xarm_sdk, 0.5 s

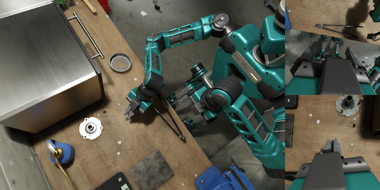R 597 -114 60, 53 14 -84, 25 -97 0, 11. L 409 25 198, 0 0 -100, 0 -100 0, 94. Camera 732 3 776, -31 -21 -93, -83 54 15
right.set_servo_cartesian([596.8, -113.7, 59.7, -179.7, -33.0, 14.2])
right.set_gripper_position(103)
left.set_servo_cartesian([408.7, 25.0, 197.6, -180.0, 0.0, 0.0])
left.set_gripper_position(850)

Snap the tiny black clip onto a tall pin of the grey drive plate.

right.set_servo_cartesian([708.8, -130.9, 67.5, -179.9, -32.8, 2.5])
right.set_gripper_position(62)
left.set_servo_cartesian([408.9, 25.1, 197.4, -180.0, 0.0, 0.0])
